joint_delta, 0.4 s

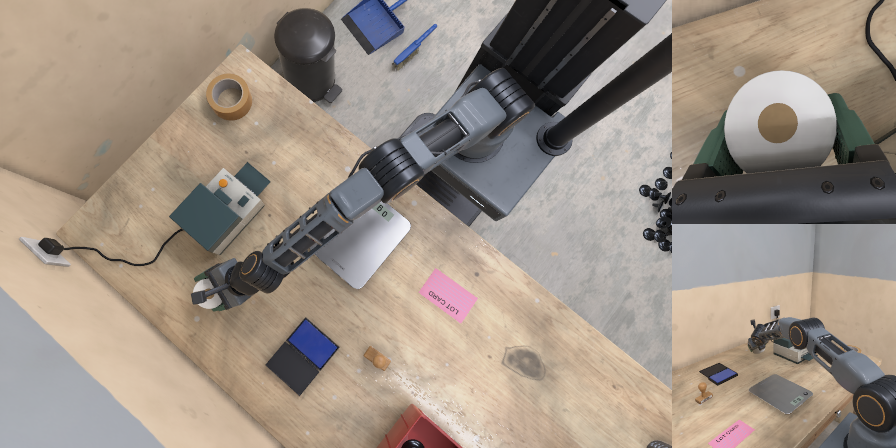R joints 14 68 47 136 -24 34, 782 -233 937, 62 -44 -65, -34 -90 28, 71. Torso joints 520. Camera 605 3 1967, -13 -11 -99, -65 76 0

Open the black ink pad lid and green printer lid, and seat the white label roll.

R491458552490461298491
